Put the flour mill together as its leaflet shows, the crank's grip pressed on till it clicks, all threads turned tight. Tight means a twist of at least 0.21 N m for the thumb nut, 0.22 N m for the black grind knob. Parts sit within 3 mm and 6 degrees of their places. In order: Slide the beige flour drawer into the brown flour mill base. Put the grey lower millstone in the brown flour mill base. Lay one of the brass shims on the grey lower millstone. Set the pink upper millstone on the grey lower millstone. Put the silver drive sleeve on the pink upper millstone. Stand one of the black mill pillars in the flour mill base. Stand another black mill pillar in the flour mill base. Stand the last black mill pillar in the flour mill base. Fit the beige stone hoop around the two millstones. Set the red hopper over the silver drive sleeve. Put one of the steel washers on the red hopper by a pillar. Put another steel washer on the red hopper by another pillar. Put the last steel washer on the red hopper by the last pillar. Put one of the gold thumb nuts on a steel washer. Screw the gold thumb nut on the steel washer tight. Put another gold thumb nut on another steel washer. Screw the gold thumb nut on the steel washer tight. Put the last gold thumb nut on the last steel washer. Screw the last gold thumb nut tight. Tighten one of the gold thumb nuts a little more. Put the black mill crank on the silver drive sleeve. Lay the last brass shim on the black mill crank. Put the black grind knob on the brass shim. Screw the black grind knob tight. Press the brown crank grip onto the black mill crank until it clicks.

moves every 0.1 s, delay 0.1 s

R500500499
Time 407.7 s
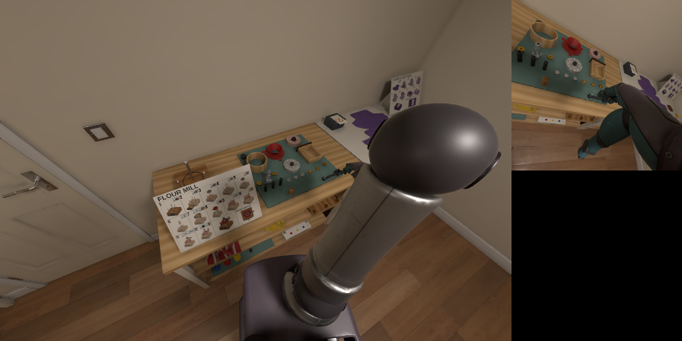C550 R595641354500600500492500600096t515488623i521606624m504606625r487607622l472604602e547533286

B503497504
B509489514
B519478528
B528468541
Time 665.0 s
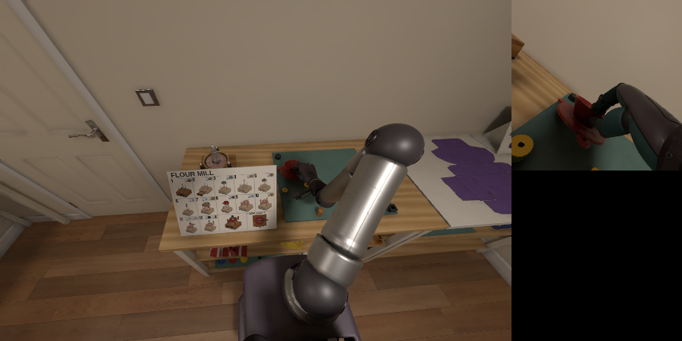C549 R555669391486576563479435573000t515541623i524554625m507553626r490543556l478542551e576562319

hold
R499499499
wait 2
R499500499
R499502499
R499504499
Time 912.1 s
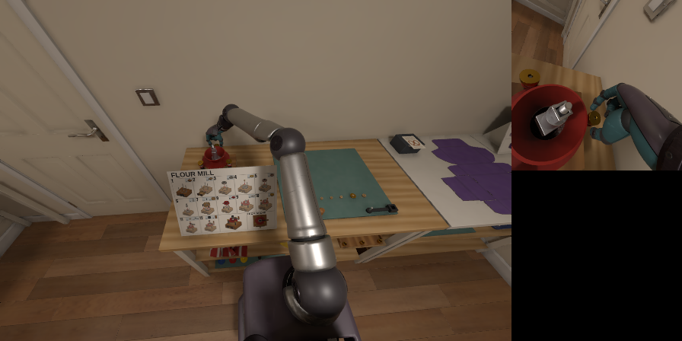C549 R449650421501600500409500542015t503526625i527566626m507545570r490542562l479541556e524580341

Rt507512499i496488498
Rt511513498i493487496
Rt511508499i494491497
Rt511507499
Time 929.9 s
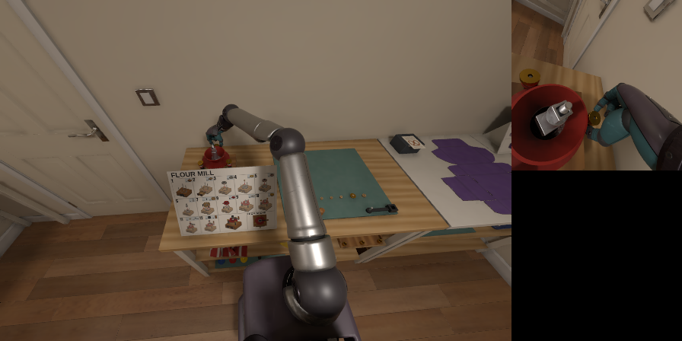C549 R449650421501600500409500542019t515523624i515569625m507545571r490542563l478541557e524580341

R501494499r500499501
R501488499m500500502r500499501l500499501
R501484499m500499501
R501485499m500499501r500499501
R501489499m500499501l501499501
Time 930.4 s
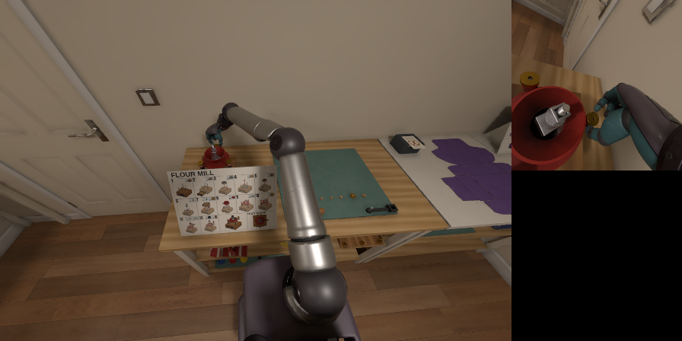C549 R449648421501600500409501542019t515523624i515570625m506544573r490541565l478540558e524580340

Rr500499501
hold
hold
hold
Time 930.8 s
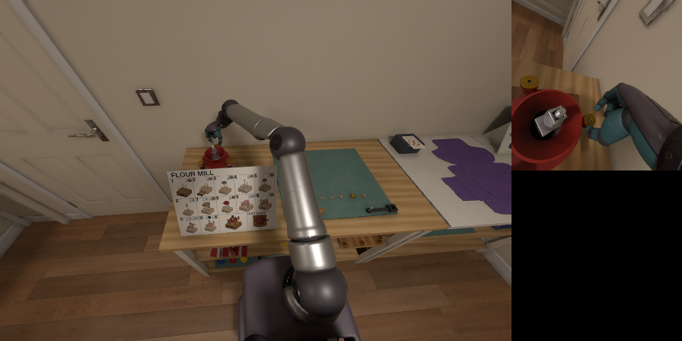C549 R449646421501600500409500542018t515523624i515570625m506543574r490540566l479539559e524579340

Rt500497501i500505501m500500503
Rt499487502i500514502m499503519
Rt500477502i502525501m498524542
Rt500473499i507528498m497552546
Rt501480498i506517498m498557531
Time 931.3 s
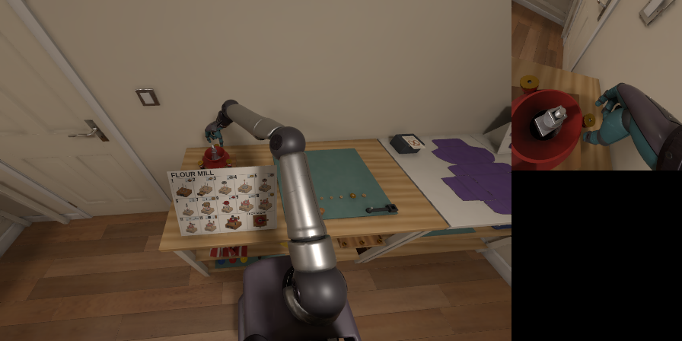C549 R449646421501600500409500542050t515507627i516589627m505553605r490540566l479539559e524579340

Rt500485496i506510498m502541510
Rt500492498m503519500
Ri502504499
Rm501503500
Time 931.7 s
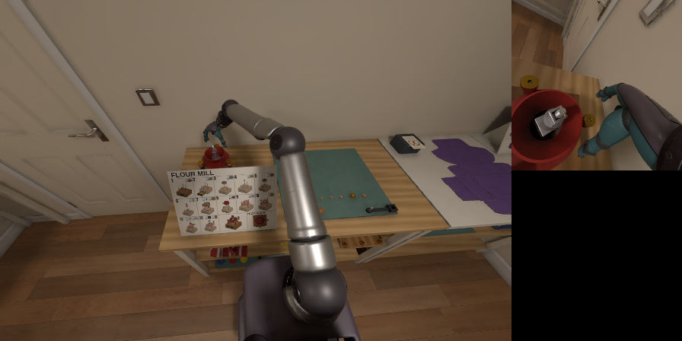C549 R449646421501600500409500542096t515488623i523604625m506605625r490540566l479539559e524579340

hold
Rt500504501i500494501m500494500
R502498499500495500500t500511501i500485501m500488500
R502498499500490501500t500513501i500486501m500488500
R503498499500485501500t500513500i500489500m500488500
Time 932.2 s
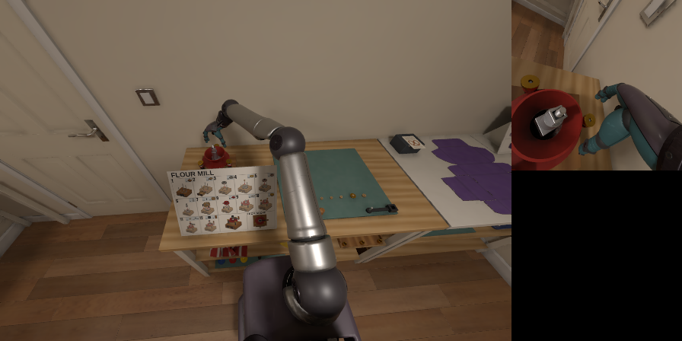C549 R449645421501600500408501540086t515495624i523595626m506598625r490540566l479539559e524579340

R503498499500482501500t500512500i500489500m500488500
R503498499500483500500t500513500i500489500m500488500
R502498499500486501500t500514500i500489500m500488500
R502499499500491500500t500512500i500489500m500488500
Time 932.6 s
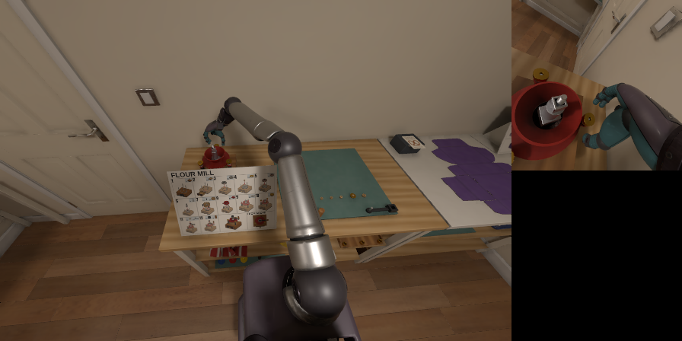C549 R449645421500600500402500522057t515511624i523581626m506584625r490540566l479539559e523585342

Rt500510500i500495500m500489500
Rt500502500i500494500m500495500
R501499498t500502500m500497500
Ri500498500
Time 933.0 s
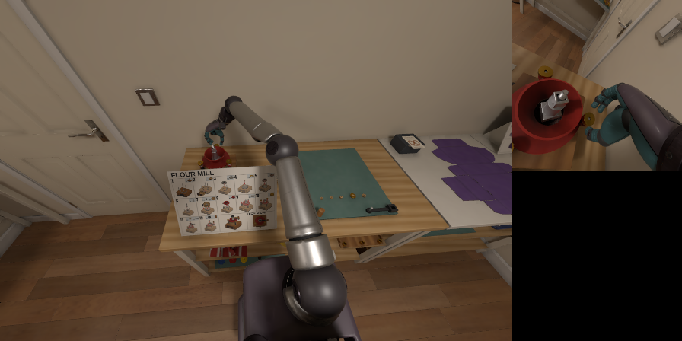C549 R450645421500600500401500516037t515520624i523573626m506572625r490540566l479539559e522588343

Rt500506499i500497499m500496499r500500499l500500499
Rt500501500i500499500m500499500r500501500l500501500
Rt500505499i500497499m500497499r500500499l500500499
R500499499t500499500i500501500m500501500r500500501l500500501
hold
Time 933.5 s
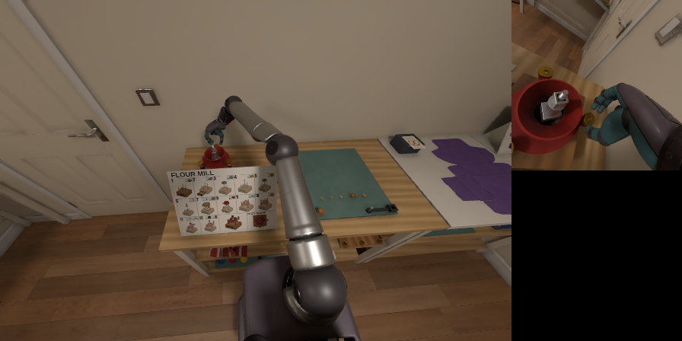C549 R450645421500600500401500517029t515525624i523569625m506569625r490540566l479539559e522588343

Rm500502501
R501499498
hold
hold
hold
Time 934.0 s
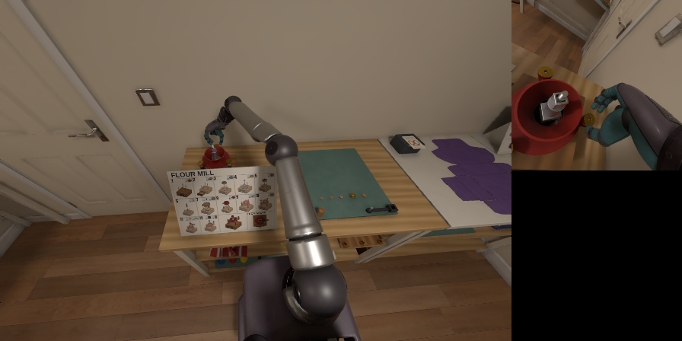C549 R449645421500600500401500516033t515523624i523571625m506571625r490540566l478539560e521588343

R501504499
R502510499
R502515499
R502515499
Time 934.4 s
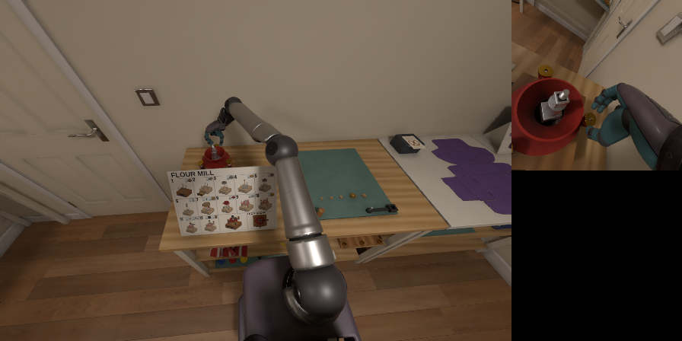C549 R449647421500600500401500517033t515523624i523571625m506571625r490540566l478539560e522589343

R502510499500500501500
hold
hold
R501499498t500504500i500496500m500495499
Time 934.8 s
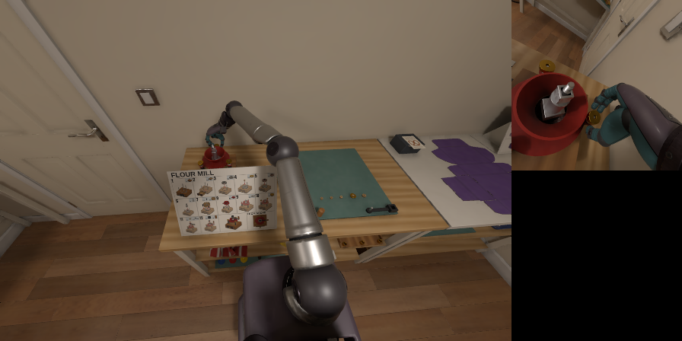C549 R450651421500600500401500516033t515523624i523571625m506571625r490540566l478539560e522590344

Rm500495499
Ri500496500m500495500
Rt500503500i500496500m500496500
Rt500503500i500496500m500496500
Ri500496500m500501500
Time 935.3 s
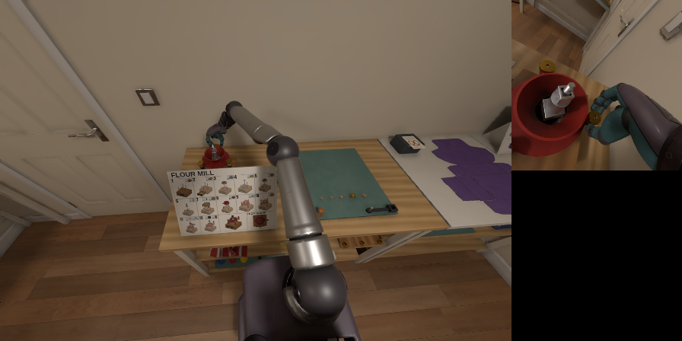C549 R449651421499600500401499517024t515527624i523565625m506566625r490540566l478539560e523590344

Rt500504499i500498499m500498499r500500499
R502499499t501516496i499493498m500491497r500500497l500500498
Rt503527490i498487495m499485494l501500497
Rt502521493i499489497m499489496r500500497
Rt502522493i499488497m499488496r500500497l501501497
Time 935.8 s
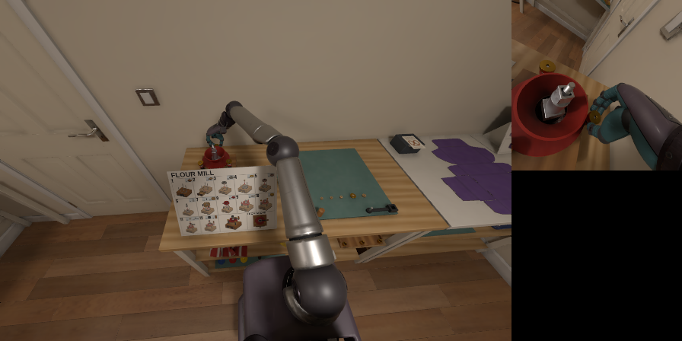C549 R450651421499600500401499517019t516530624i524564625m506564625r490540564l479539557e523590344

Rm500488495r500500497
Rt501522492i498488496r500500497l501500498
Rt501523491m500488495r500500497l500500498
Rt501525490i497487495l500500498
Rt502528489i497485495m500486494r500501497l500500498
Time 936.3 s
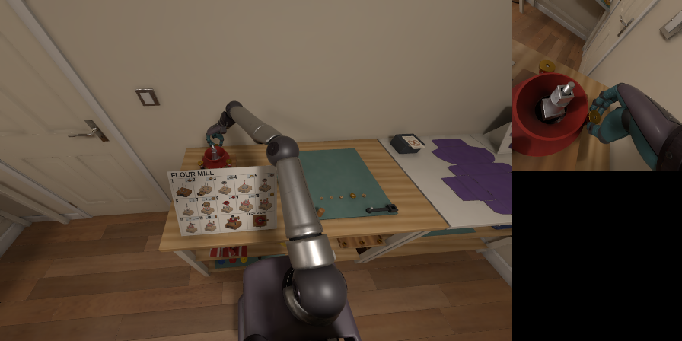C549 R450651421499600500401499517019t516530624i524563625m506564625r490540559l479540554e523590344

Rt502530487i497484494m500485493l500501498
R501499499500503500500
R501499499500510500500r499501499
R501499498500516500500r499501499l500501499
R501499498500520500500
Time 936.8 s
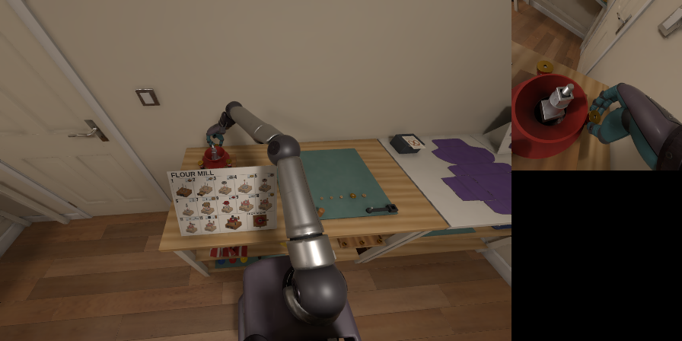C549 R450651421499600500402500522018t516530624i524563625m506564625r490541557l478541552e523589344

R501499499500521500500
R501498499500522500500r500502499
R502498500500522500500
R502498500501522500500t508530488m499484493
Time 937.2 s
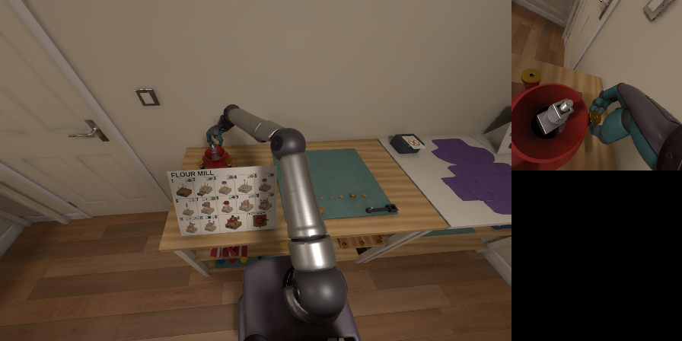C549 R449651421500600500410500544018t511530623i525562625m506564625r490543556l478542551e525581341

R502498500501518500500
R502498500501512500500t511530488
Rt513530488
hold
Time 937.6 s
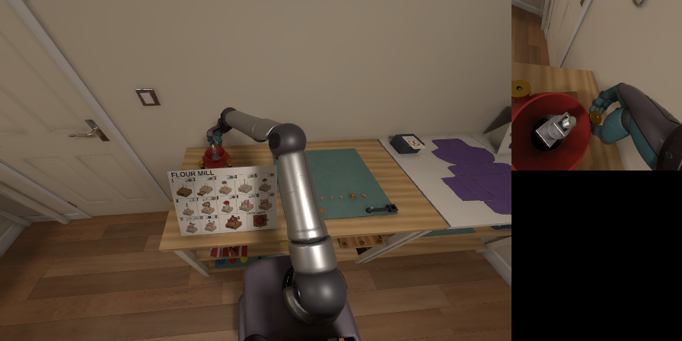C550 R443650421499600500419499559017t509531623i525561624m506564625r490543556l478542551e517573338

Rt514531487
hold
R502498501500501500500
R502498501500504500500t515531487
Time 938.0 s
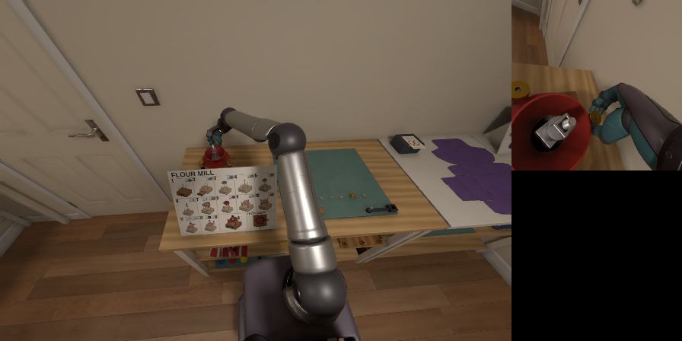C550 R443650421499600500420499560017t510531623i525561625m506564625r490543556l478542551e517573338

R502499501500507500500
hold
Rt514531486i496485494
hold
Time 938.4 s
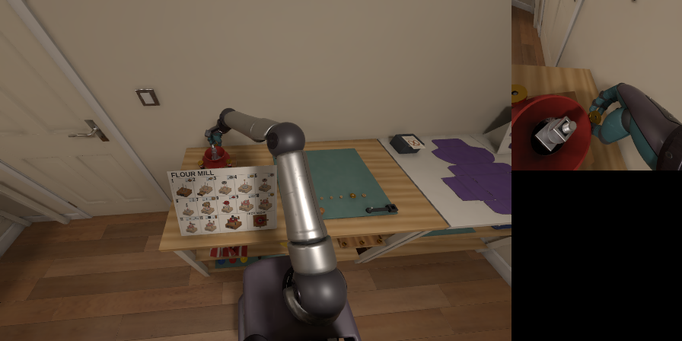C550 R443650421499600500423499564018t512530623i525561625m506564625r490543556l478542551e516572337

hold
R501499499500500500500
hold
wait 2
R501499499500500500500
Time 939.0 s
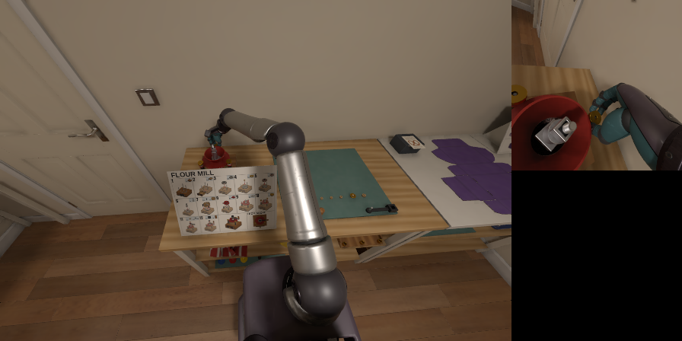C549 R449651421499600500423499564018t514530624i525562625m505564625r490543556l478542551e522573336

Rt513532486i496484494
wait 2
Rt512530487i497485494
Rt506515495i498492497m500492497
Rt500499500i500501500m500501500
Rt500498500i500502500m500502500
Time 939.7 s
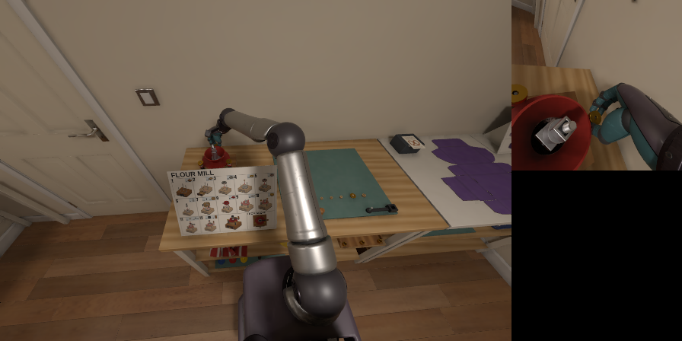C549 R449651421499600500423499564019t514529624i524562625m505564625r490543556l478542551e522573336

Rt501496500i500505500m500504500
Rt501494500i500507500m500506500r500498502l500499501
Rt502495500i499507500m501506500r500499503l501497503
Rt501497500i500504500m501502500r500498507l501498505
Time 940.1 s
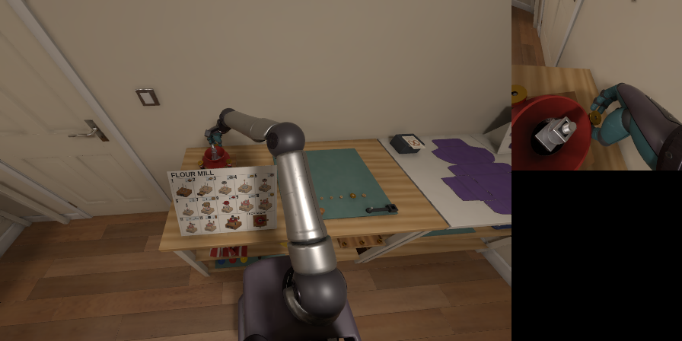C549 R449651421499600500423499564032t514523624i524570625m506570625r490542557l478540552e522573336

Ri500501500r500500505l500499503
R501490499500501500500t501500501r500499503l500500502
R502475499500502500500r500500502l500500502
R501459498501501500500r500500502
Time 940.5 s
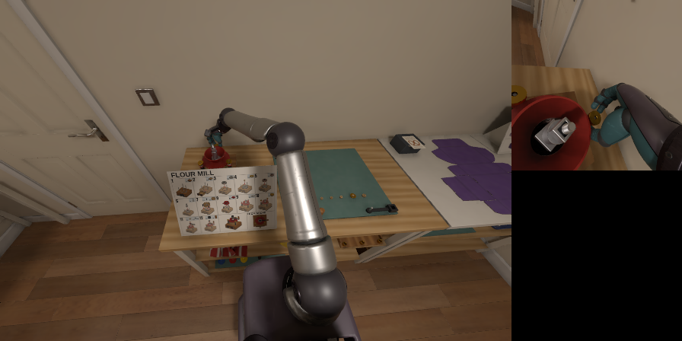C549 R449650421499600499424500565033t515523624i524571625m506570625r490541562l478539556e522573336

R500447496501500500500m500501500r500500502
R496445488500495499500r500500502l501500502
R491446478500490499500
R485454466500484499500r500499501
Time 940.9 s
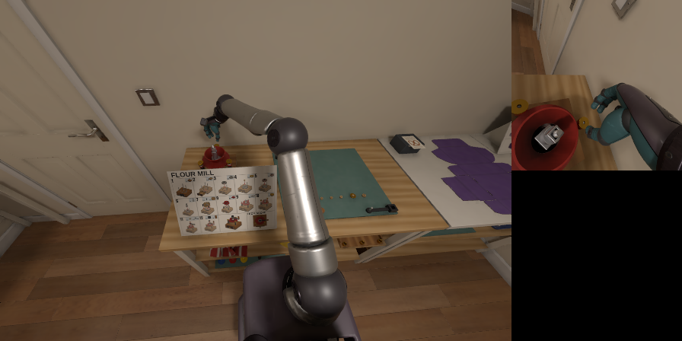C549 R449634419500600500423500563033t515523625i524571625m506571625r490541565l479539558e522567332

R480466456500480500500r500499501l500500501
R477479450500477500500
R475491447500475500500
R477507450500476500500
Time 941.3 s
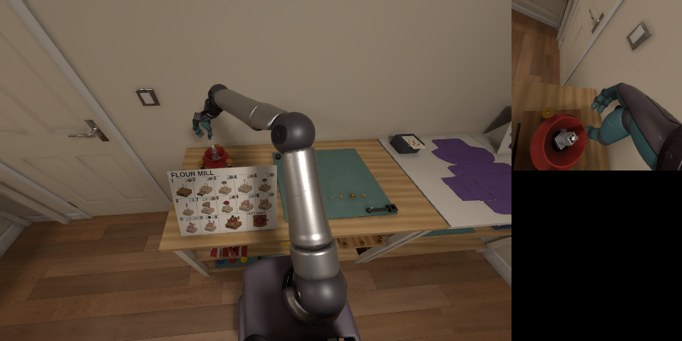C549 R442623406500600501411500545033t515523625i524571625m506571625r490540566l479539559e523561328

R480524455500479500500
R486540467499484500500
R491549479
R497549489500495500500
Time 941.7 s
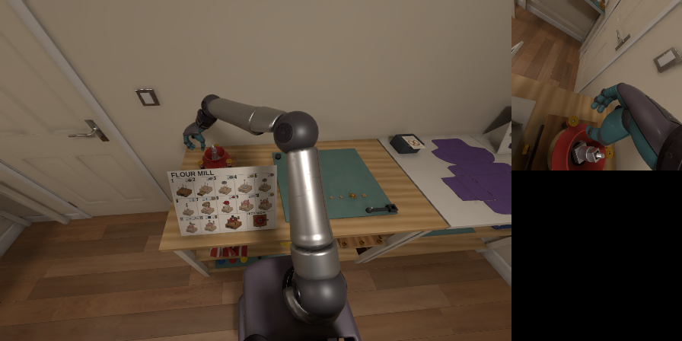C549 R435631393501600501403500524033t515523625i524571625m506571625r490540566l479539559e525560328

R499541495
R501528497
hold
hold
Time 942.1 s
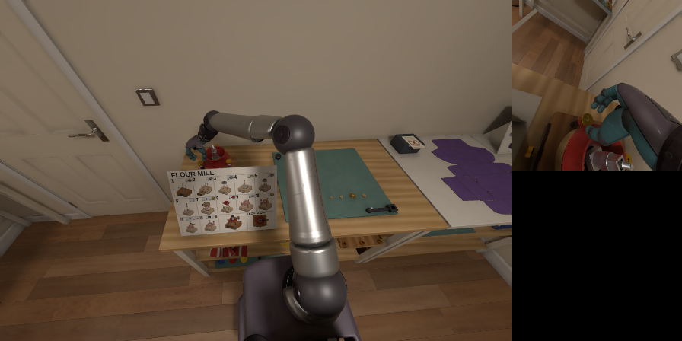C549 R435644391501600501402501521033t515523625i524571625m506571625r490540566l479539559e525565331

hold
hold
R501505499
R502510499499500501500
R502515498
